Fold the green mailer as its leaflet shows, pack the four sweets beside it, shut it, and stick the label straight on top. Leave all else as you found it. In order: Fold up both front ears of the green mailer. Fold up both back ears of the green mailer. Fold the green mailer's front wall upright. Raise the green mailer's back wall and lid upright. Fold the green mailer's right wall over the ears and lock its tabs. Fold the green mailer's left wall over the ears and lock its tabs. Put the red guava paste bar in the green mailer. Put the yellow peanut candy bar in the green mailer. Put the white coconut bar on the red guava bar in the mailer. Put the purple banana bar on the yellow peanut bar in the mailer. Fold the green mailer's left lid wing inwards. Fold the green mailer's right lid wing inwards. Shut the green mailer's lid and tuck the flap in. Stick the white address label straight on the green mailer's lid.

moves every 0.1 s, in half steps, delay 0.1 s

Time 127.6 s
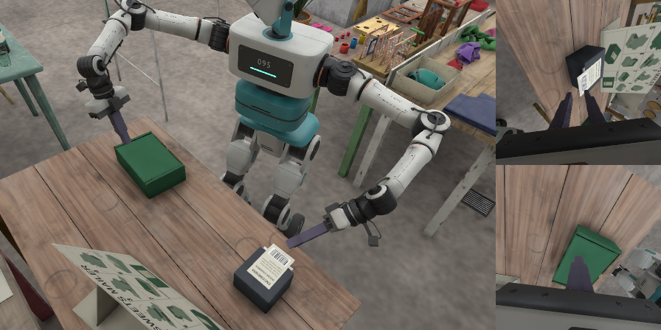C546 R404701468524596485553499585000e407628550 L541707379422561486454429447030e641651445

R444498499
hold
hold
hold
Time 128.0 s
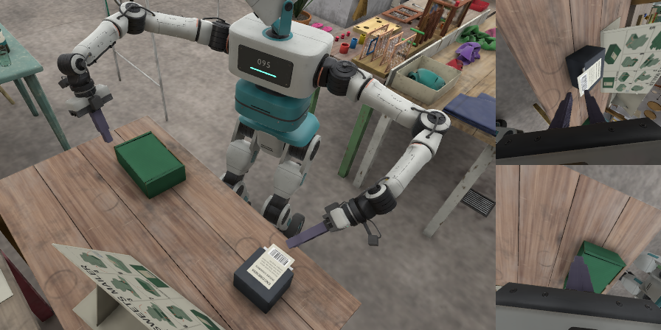C546 R394701468521597486557499582000e407629548 L541707379422561486454429447030e641651445

hold
hold
R498500498 L500500498
hold
hold
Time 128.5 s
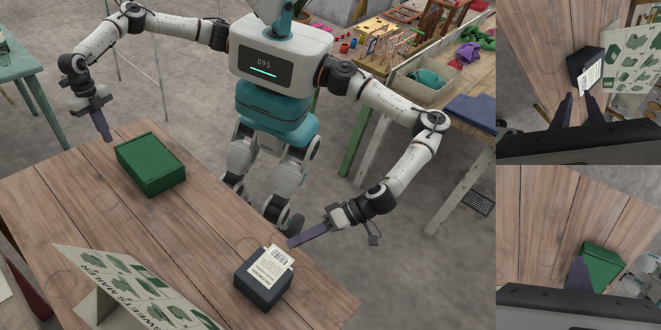C546 R394701468521597486557500582000e407629547 L541707379422561486454429447030e640651445

hold
L488508490
L479516477
L473514469
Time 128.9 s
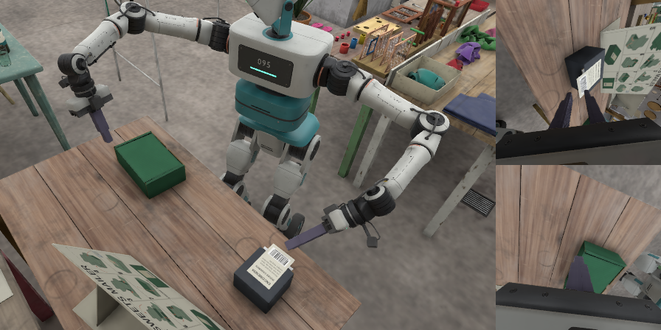C546 R394701468521597486557500582000e407629547 L539709377422561486454429447030e638652443

L475504469
L483494480
L492488490500500500470
L498484496
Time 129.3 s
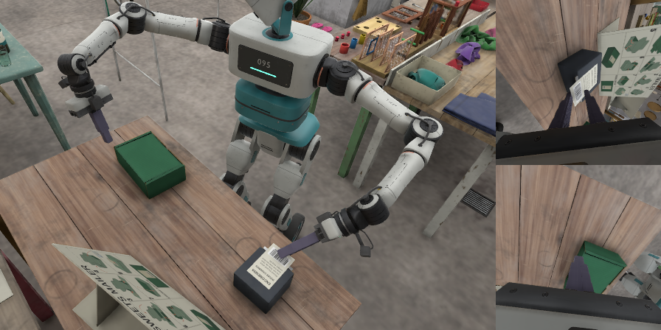C546 R394701468521597486557500582000e407629547 L535709372422561487454429447030e633653439

L500484498
L498488498
hold
hold
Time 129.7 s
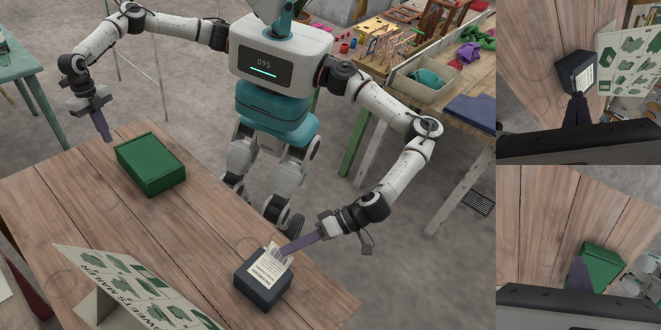C546 R394701468521597486557500582000e407629547 L535706372422561486454429447000e634652439

hold
hold
L498486498
L494470494
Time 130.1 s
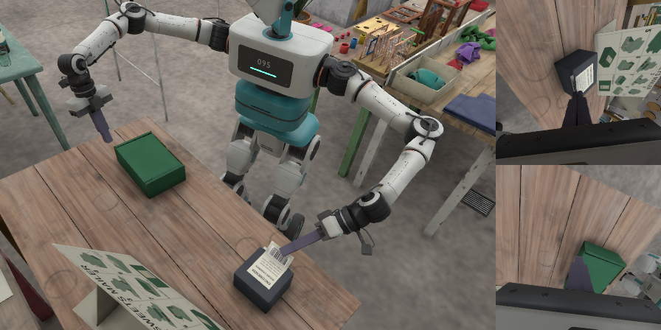C546 R394701468521597486557500582000e407629547 L535705372422561486453429447000e634652439

L490456490
L486450486e488480488
Re502492496 L486444482e486480488
L484442482
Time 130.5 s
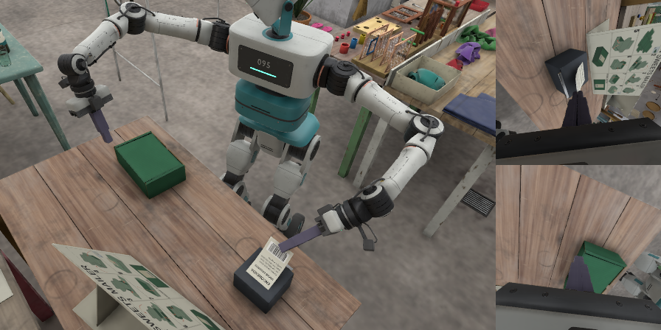C546 R394701468521597486557500582000e407628547 L532695369422561487454429447000e631649437

L484444482
L484446482
L490464488
L496488496
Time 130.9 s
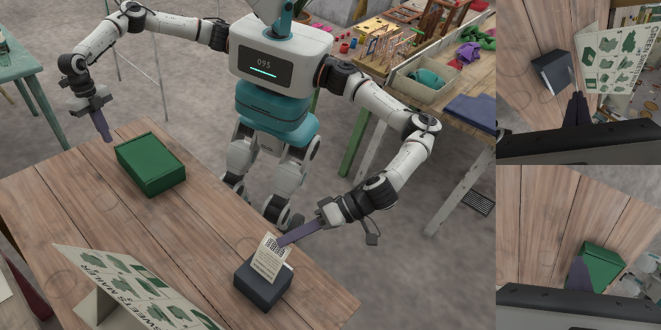C546 R394701468521597486557500582000e407628547 L529684365422562487453430446000e627646434

hold
hold
L469502531
L436502560500502500500
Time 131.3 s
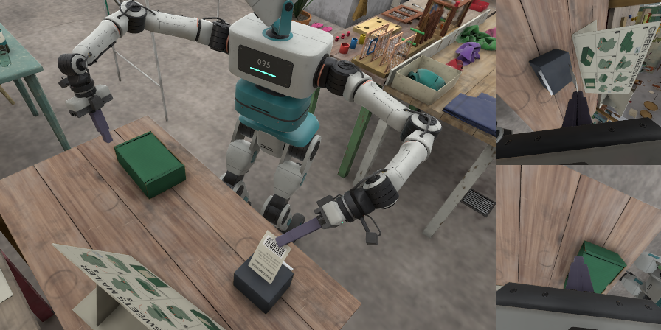C546 R394701468521597486557500582000e407628547 L527684368422561487454429446000e628646434

L424500574
L426498574500504500500
L428500574e486490492
L426500572500504500500e482486490
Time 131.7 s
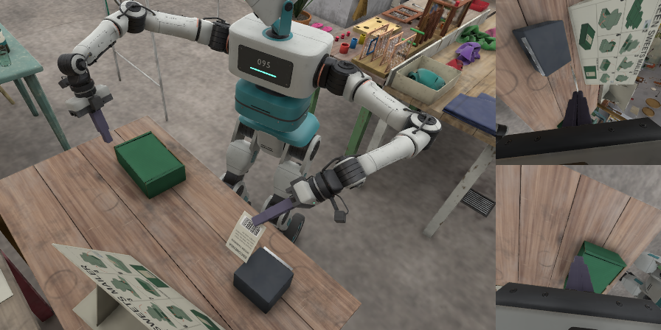C546 R394700468521597486557500582000e407628547 L511684384422562488452430447000e626645433

L424500572e474484485
L426500572500504500500
L426498572
L428500572
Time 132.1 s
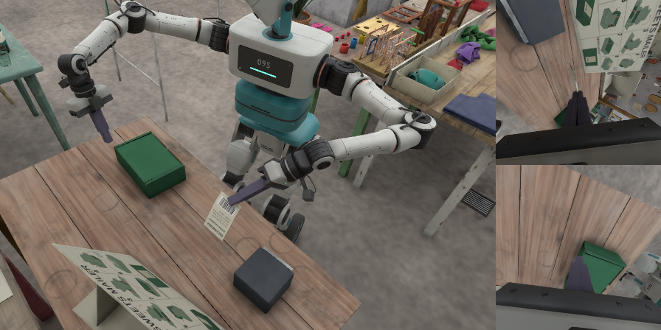C546 R394701468521597486557500582000e407628547 L495684399422562490451429449000e619642429

L426502574502504500500
L426500574
L426500572500502500500
L428500572500502502500e434484482
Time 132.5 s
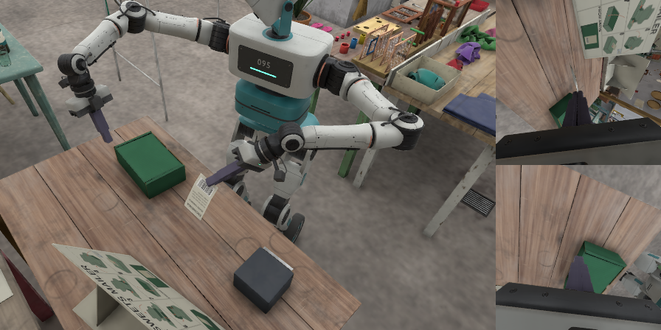C546 R394701468521597486557500582000e407628547 L478684416422562491450430450000e606639425

L428500572500504502500e426482486
L426500572
L426502572500502500500
L426498572500502500500
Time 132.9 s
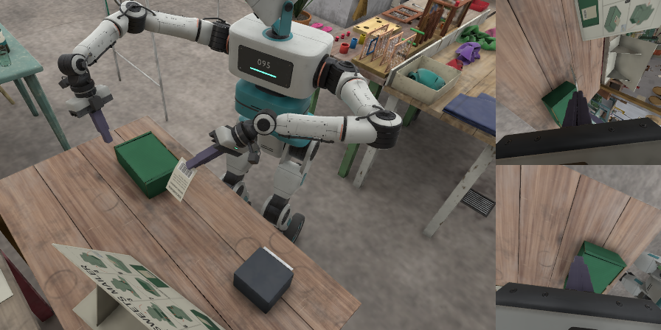C546 R394701468521597486557500582000e407628547 L462685431421561493449429451000e589637422

L428500572502504500500
L428500572
L426500570500502500500e408496514
L426498572500502502500e407498520
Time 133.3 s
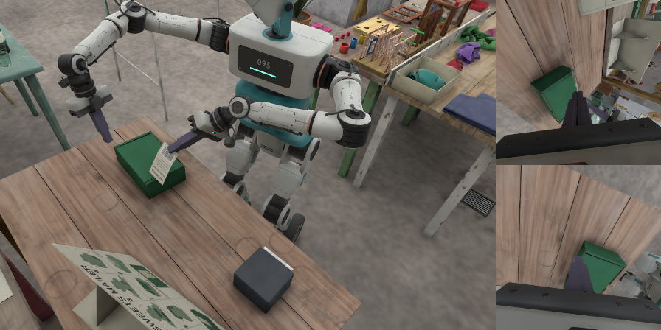C546 R394700468521597486557500582000e407628547 L446685447422562495448430452000e569637424

L428500572500504502500e413504524
L428500572e415502530
L426500572500502500500
L430498568500502500500
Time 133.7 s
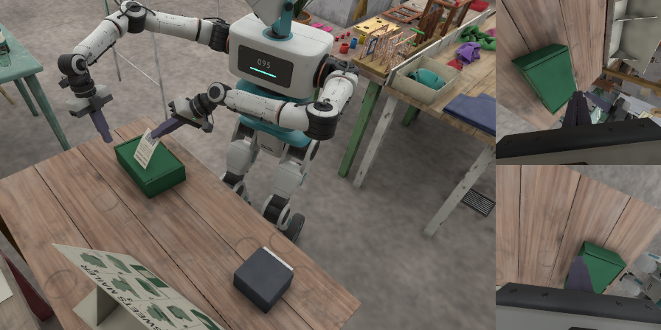C546 R394701468521597486557500582000e407628547 L430684463421562497447430453000e550637431

L459500541
L488500512500502502500
hold
hold
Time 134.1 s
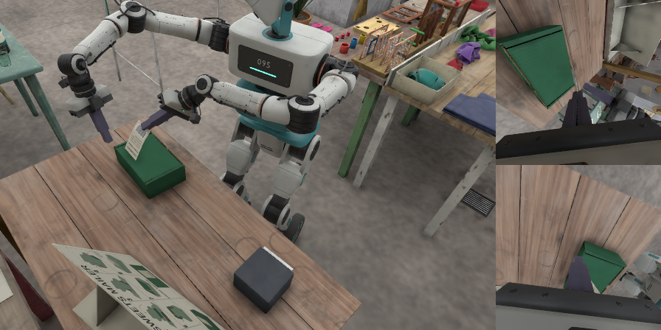C546 R394700468521597486557500582000e407628547 L425685468421561497447429453000e544638434

L500518502
L502536502
L508542506
L512540510
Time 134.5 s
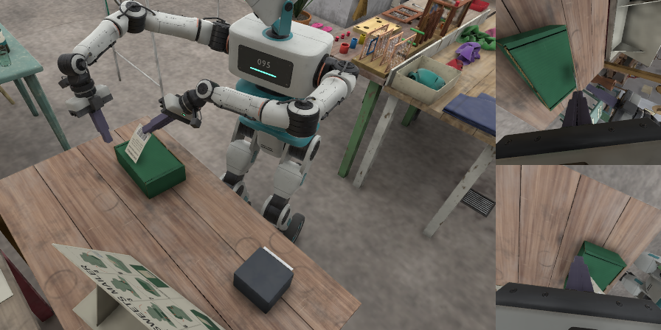C546 R394701468521597486557500582000e407628547 L426691469421561498447429453000e544642433

L516538512
R504502498 L516534512
R524504489 L514534510
R547506477502500500500 L510532508
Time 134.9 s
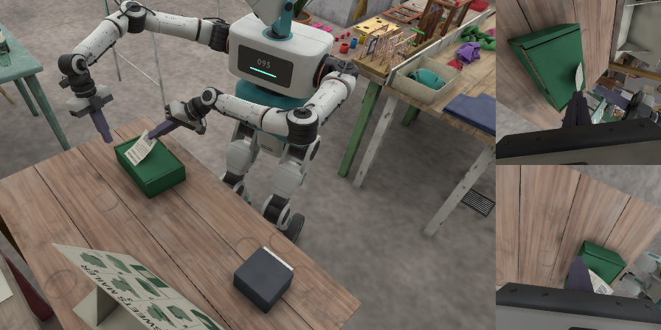C546 R396701467521597486557500582000e407628547 L429698472421561498447429453000e545647433

R557508472 L510532508e498516502
R557508470 L508528506
R557508472 L504518504
R557510474
